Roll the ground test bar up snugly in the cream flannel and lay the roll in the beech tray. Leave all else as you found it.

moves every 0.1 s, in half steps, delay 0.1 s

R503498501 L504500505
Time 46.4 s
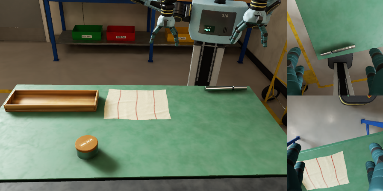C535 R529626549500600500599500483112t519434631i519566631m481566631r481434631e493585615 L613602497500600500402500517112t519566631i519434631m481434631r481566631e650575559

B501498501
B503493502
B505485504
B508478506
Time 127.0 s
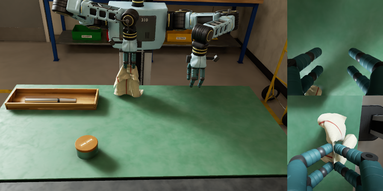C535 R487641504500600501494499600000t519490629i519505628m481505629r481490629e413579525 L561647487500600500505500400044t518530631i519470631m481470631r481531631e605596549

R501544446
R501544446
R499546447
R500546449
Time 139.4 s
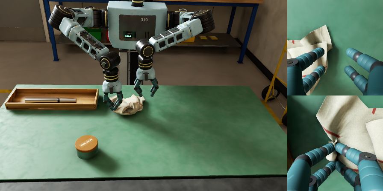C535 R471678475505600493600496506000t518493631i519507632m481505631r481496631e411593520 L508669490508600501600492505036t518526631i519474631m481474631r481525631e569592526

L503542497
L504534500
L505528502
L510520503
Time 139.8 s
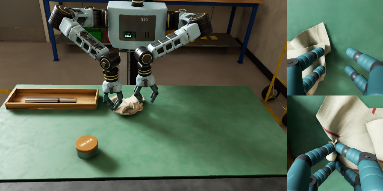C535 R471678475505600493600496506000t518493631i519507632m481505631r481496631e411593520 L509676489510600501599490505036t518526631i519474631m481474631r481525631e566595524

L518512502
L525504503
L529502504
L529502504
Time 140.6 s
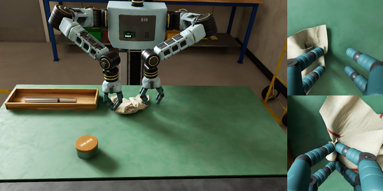C535 R471678475505600493600495506000t518493631i519507632m481505631r481496631e411593520 L516678490509600500599491505037t518526631i519473631m481474631r481525631e572596526

L529496502
L524490502i500502500
L513476501
L503464503i500501500e500478506
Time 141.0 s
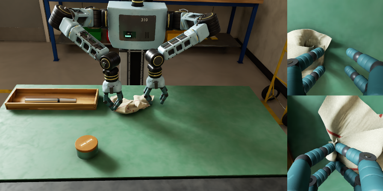C535 R471678475505600493600495506000t518493631i519507632m481505631r481496631e411593520 L521677490510600500599490505036t518526631i519474631m481474631r481525631e576596527

L488454502
L475452501i500499500
L466452500
L466458500
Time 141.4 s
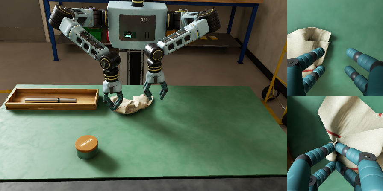C535 R471678475505600493600496506000t518493631i519507632m481505631r481496631e411593520 L518670490510600500599490505036t518526631i519474631m481474631r481525631e575592528

L475470501
hold
L496494501
hold
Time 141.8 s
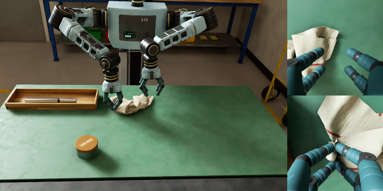C535 R471678475505600493600495506000t518493631i519507632m481505631r481496631e411593520 L515665490510600500599490505036t518526631i519474631m481474631r481525631e572590528

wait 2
Rt500529480i500459466m500461467r500538466 L498502511501500502500t500495500i500505500m500505500r500495500
Rt500514491i500476484m500479485r500521485 L494504524503500503500
Rt500495498i500501497m500504497r500495497 L490506536505500507500t500495500i500505500r500495500
Rt500488500i500512500m500513500r500485500 L489508545505500509500t500495500i500505500m500505500r500495500
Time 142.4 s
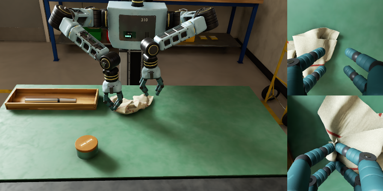C535 R471678475505600493600495506000t518493631i519507631m481506631r481496631e411593520 L514666491509600501599491505030t518523631i519477631m481477631r481523631e573590528

Rt500487501i500514501m500513501 L489510549506500511500t500496499i500505499m500505499r500494499
R501496502 L487510552506500511500t500488496i500518494m500517494r500482493
R499484503t500493501i500505501 L489512549506498511500t500496499i500506498m500505499r500494498
R499472503i500501500 L490516542506498511500t500502501i500498501m500498501r500503501
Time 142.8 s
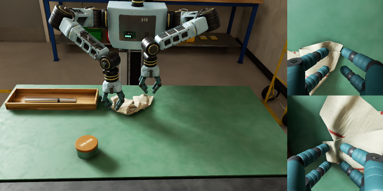C535 R471678475505600493600496506021t518482631i519518631m481517631r481483631e411593520 L512667498504600504600496505016t518516630i519484630m481484630r481515630e576590529

R500460506500502500500t500499500 L492520531m500493503
R500456513500504500500t500502500 L497524520
R500460528503512501500t500503500 L498526511
R497466544505522502500 L500528506
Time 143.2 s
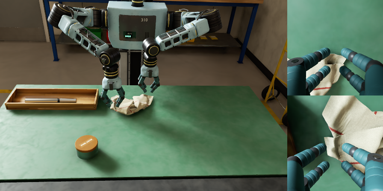C535 R471673476505600493600496505025t518479631i519519631m481519631r481481631e409591521 L511670504499600506600500506018t518518631i519483631m481483631r481516631e578592529

R494470558508530503500e491468516 L499526503
R493472567508534503500 L501526502
R495472570508534503500 L501522502
R496474568508534503500 L501520502
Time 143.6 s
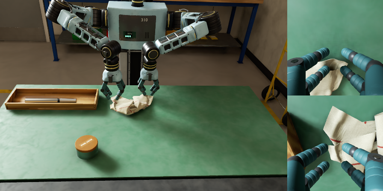C535 R470668484503600496600497491022t518481631i519519631m481519631r481481631e407586524 L510675504499600507600500506019t518518631i519483631m481482631r481517631e577594528

R496478557508528503500 L501516502
R495484544506522504500 L501512502
R497490527505514502500 L501508502
hold
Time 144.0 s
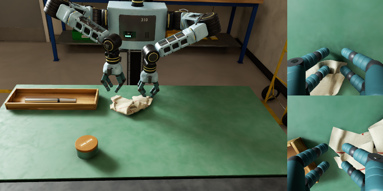C535 R469664494500600499597499474022t518481631i519519631m481519631r481481631e405583527 L510678504499600507600500506019t518518631i519483631m481482631r481517631e577595528

R500498506
R501500504500500500500 Lr500501500
R501500502
hold
R505502507502504499500
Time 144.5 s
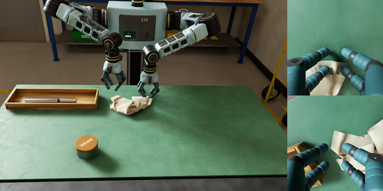C535 R469664495500600500596500471022t518481631i519519631m481519631r481481631e405582527 L510678504499600506600500506019t518518631i519483631m481482631r481517631e577596528

R514510514504510499500 Lr500501501
R528520524506520498500
R541530534509528496500
R541538536509530496500e532508482
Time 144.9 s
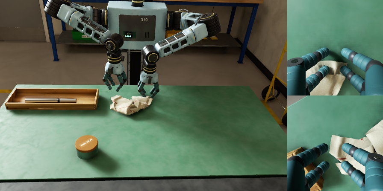C535 R472666498500600502594500465022t518481631i519519631m481519631r481481631e406583526 L510678504499600506600500506019t518518631i519483631m481482631r481518631e577596528

R533544530507524495500e528510483
R520546520503516497500 Lr500502500
R509544512
R502540506
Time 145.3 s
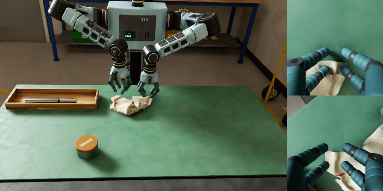C535 R477673502503600506588500453022t518481631i519519631m481519631r481481631e411584524 L511678504499600506600500506019t518518631i519483631m481482631r481517631e577595528

R501534502 Lr500502501
R501524502 Lr500502501
R501514502500500500500
hold
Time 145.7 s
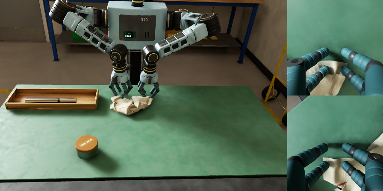C535 R477678502503600506588500452022t518481631i519519631m481519631r481481631e412587522 L510678504499600506600500506019t518518631i519483631m481482631r481518631e577595528

hold
Rt500505500i500495500m500495500r500505500 Lt500495500i500504500m500505500r500496500
R501502502 L498500501r500495500
R500500500t500505500i500495500 Lt500495500i500505500r500495500
R502500499t500505500i500495500m500496500r500504500 L494500500t500495500i500505500m500505500r500495500
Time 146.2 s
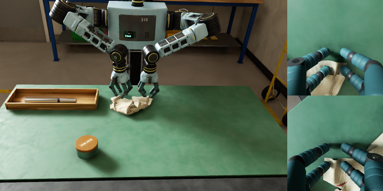C535 R477678502503600505588500452016t518484631i519516631m481516631r481484631e412587522 L511678504500600506600500506014t518515631i519485631m481485631r481516631e577595528

R504500499t500505500i500495500m500496500r500504500 Lt500495500i500505500m500505500r500495500
R506500498t500505500i500495500m500496500r500504500 L492500501t500495500i500505500m500505500r500495500
R507500497t500505500i500495500m500496500r500504500 L493500503t500495500i500505500m500505500r500495500
R507500497t500505500i500495500m500496500r500504500 L493502503t500495500i500505500m500505500r500495500
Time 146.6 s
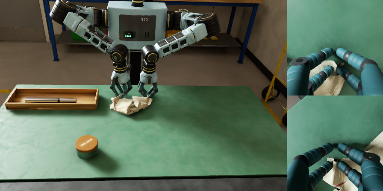C535 R478678502503600506588500452005t518490631i519511631m481512631r481489631e413587521 L510678504499600506600500506003t518509631i519490631m481490631r481510631e576596527

R507502497t500505500i500495500m500496500r500504500 L493502503t500495500i500505500m500505500r500495500
R506502500t500505500i500494500m500498500r500505500 L494502500t500495500i500505500m500505500r500495500
R506502500t500506499i500494499m500502500r500505500 L494502500t500494500i500506500m500506500r500499500
Rt500505499i500492499r500505500 Lt500496499i500506499m500505499r500497499
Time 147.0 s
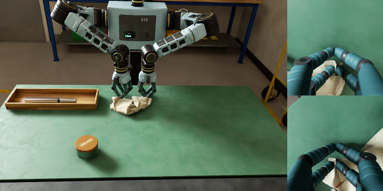C535 R479678501503600506588500452000t518494632i519508632m481508631r481492631e414587521 L508678504499600506600500506000t518505632i519492632m481493632r481508632e575596527

R502502499r500505500 Lt500489495i500517492m500515493r500484493
Rr500505500 Lt501478486i500533479m500530480r500467480
Rt500504499i500494498 Lt501469477i500544462m500542464r500455464
Rt500512495i500482491m500487495r500512494 L501504502t500467475i500546458m500544459r500453459
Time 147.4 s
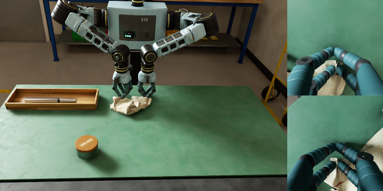C535 R479678501503600506588500452000t518495633i519507634m481512631r481495632e414588521 L508678504499600506600500506000t518503632i519493633m481495632r481509632e574596527

Rt500523487i500467478m500471484r500527482 Lt500469476i500546457
Rt500532477i500455461m500458469r500539466 Lm500544459
Rt500533474i500453456m500456464r500541461
hold
Rr500541461
Rt501531476
hold
R500500500 L501502502
R500490500t500531476 L501492502
R500482500 L501484502
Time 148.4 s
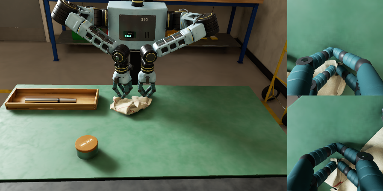C535 R479678501503600506588500452000t519498631i519506633m481511631r481496631e414588521 L508678504499600506600500506000t518502631i519493633m481495632r481509632e575596527

R499472503 L501474502
R498468505 L504468505
R492462507 L507464508
R488460509 L512460510
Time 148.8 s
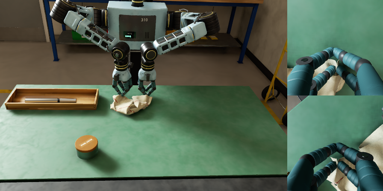C535 R479674501503600506588500452000t518498631i519506633m481511631r481496631e413586522 L508674504499600506600500506000t518502631i519493633m481495632r481509632e575594527

R483458511 L515458511
R481458512 L518456513
R481458512 L518458513
R485464510e485482516 L515464511
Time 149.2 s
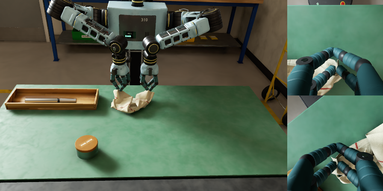C535 R476667502503600506588500452000t518498631i519506633m481511631r481496631e409584524 L511668506499600506600500506000t518502631i519493633m481495632r481509632e578591530

R489476506
L506490504
hold
L501498502
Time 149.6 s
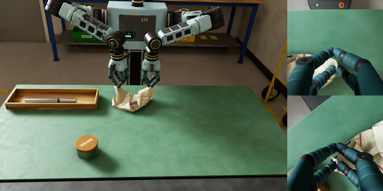C535 R475663503503600506588500452000t518498631i519506633m481511631r481496631e407581527 L512664507499600506600500506000t518502631i519493633m481495632r481509632e581589532

hold
hold
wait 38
R499494503500494500500 L505494502500506500500
R499488503500486500500 L509490501500510500500
